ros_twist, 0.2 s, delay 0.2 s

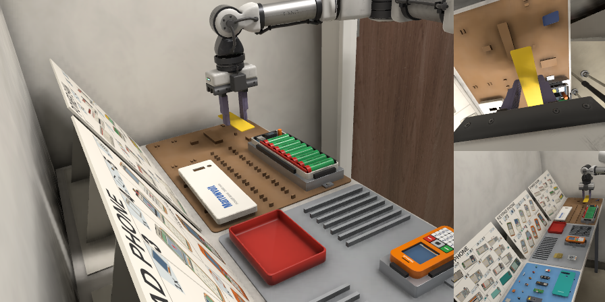R 667 -329 74, 1 -1 -100, -91 -42 0, 35. Base. Camera 670 556 405, 3 -90 -43, -99 2 -10

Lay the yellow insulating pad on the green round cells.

twist: {linear: {x: -0.181, y: 0.202, z: 0.002}, angular: {x: 0.00, y: 0.00, z: 0.00}}
gripper: {position: 0.033}
cmd_vel: {linear: {x: 0.000, y: 0.000}, angular: {z: 0.00}}
